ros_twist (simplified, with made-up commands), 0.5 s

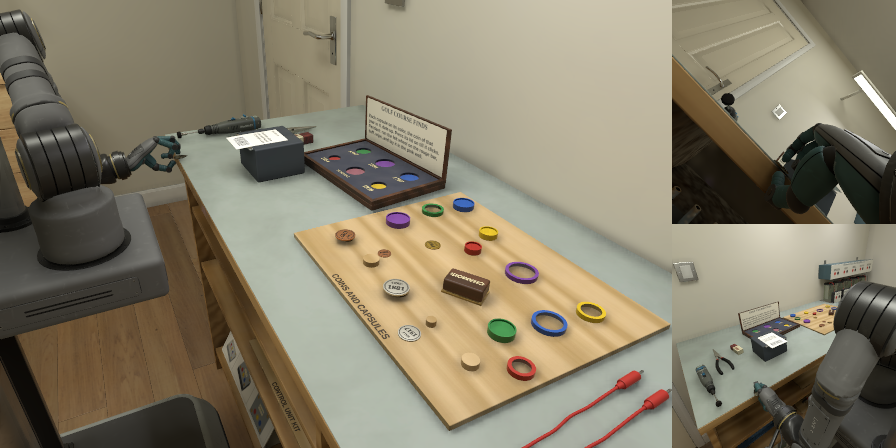R 277 307 -2, 87 0 -50, 50 0 87, 8, tips 14 25 90, 15 54 92, 5 37 62. Base. Camera 135 -854 456, 37 78 -50, 90 -43 0

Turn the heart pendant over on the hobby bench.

twist: {linear: {x: 0.000, y: 0.000, z: 0.000}, angular: {x: 0.00, y: 0.00, z: 0.00}}
gripper: {position: 0.000}
thumb: {thumb_x: 0.000, thumb_y: 0.008, thumb_z: 0.001}
index: {index_x: 0.001, index_y: -0.014, index_z: 0.000}
middle: {middle_x: 0.000, middle_y: -0.001, middle_z: -0.001}
cmd_vel: {linear: {x: 0.000, y: 0.000}, angular: {z: 0.000}}
